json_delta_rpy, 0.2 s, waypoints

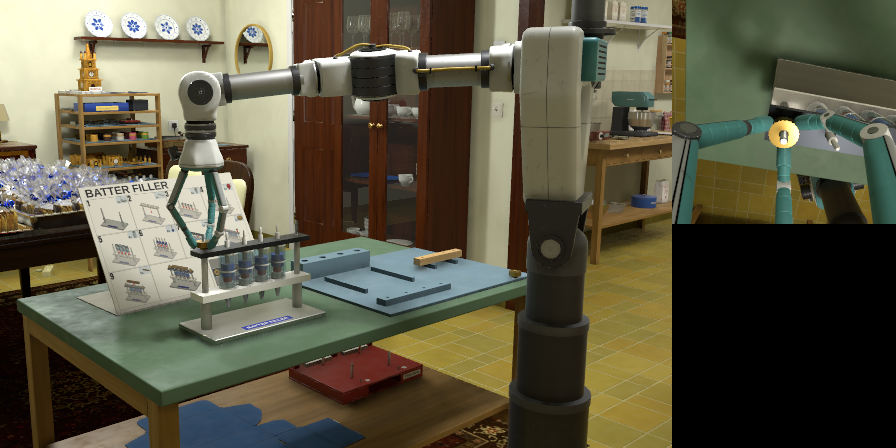R 657 125 191, 0 0 -100, -69 -73 0, 24, tips 0 -19 199, 16 9 199, -16 9 199. Base. Camera -200 1322 507, 42 -89 -19, -90 -43 0

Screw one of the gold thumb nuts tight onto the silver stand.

{"arm": {"position": {"x": 0.2, "y": -0.5, "z": 0.1}, "rotation": {"roll": -0.2, "pitch": 0.3, "yaw": -37.5}, "grip": 0.05, "thumb": {"thumb_x": 0.0, "thumb_y": 10.5, "thumb_z": -3.2}, "index": {"index_x": -15.2, "index_y": -8.5, "index_z": -5.2}, "middle": {"middle_x": 14.1, "middle_y": -8.1, "middle_z": -5.1}}, "base": {"forward": -0.1, "left": 0.0, "turn_left": 0.0}}
